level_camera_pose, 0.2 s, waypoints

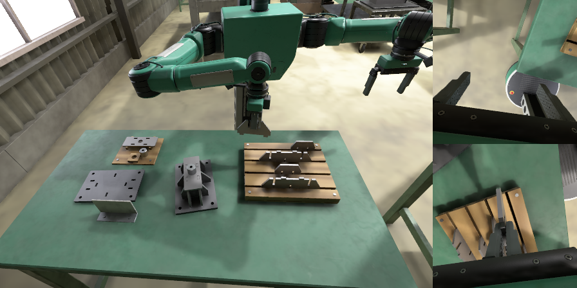R 105 489 616, 0 100 0, 23 0 97, 6. L 565 428 697, -1 100 1, -100 0 -3, 110. Base. Camera 1476, -4 68 73, 100 6 0
R526622404500600500523500597006 L641607424499600501400500497110 B500500500

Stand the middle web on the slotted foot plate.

R513620401499600500534500594000
